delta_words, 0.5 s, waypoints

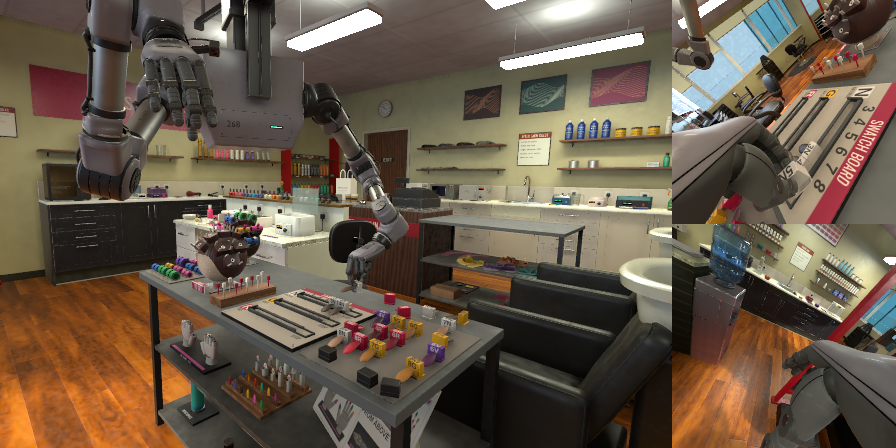R -204 -73 540, 14 99 0, 47 -7 -88, 96, tips 15 -12 123, 26 105 124, 5 106 125, -16 106 122, -40 102 103. L 73 328 1125, -12 99 -11, 90 15 41, 11, tips 16 -33 124, 22 -60 125, 5 -59 125, -11 -40 60, -27 -37 54. Base. Camera 431, 0 13 99, 100 -1 0

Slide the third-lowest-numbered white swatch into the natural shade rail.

R right 0 L left 11 down 34 near 48 tipnear 5 ccw 20 tipleft 3 close 11t502481493i499509497m500510495r500499497l500499498 B500500500
